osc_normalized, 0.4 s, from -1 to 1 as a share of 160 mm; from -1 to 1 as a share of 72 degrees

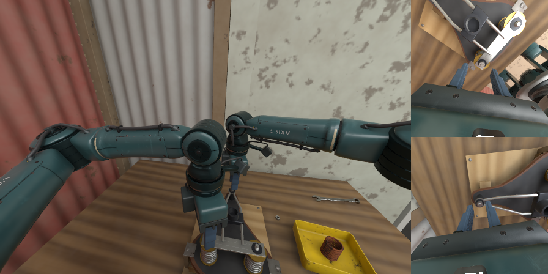R 513 -8 137, 1 0 -100, -99 -14 -1, 28. L 324 54 162, 0 0 -100, -91 -42 0, 51. Base. Camera 120 16 468, 90 17 -40, 18 -98 0

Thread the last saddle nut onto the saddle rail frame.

[-0.001, -0.197, 0.202, -0.012, 0.003, 0.635, 0.49, 0.104, 0.557, 0.062, 0.001, -0.004, 0.298, -0.10, 0.000, 0.000, 0.000]
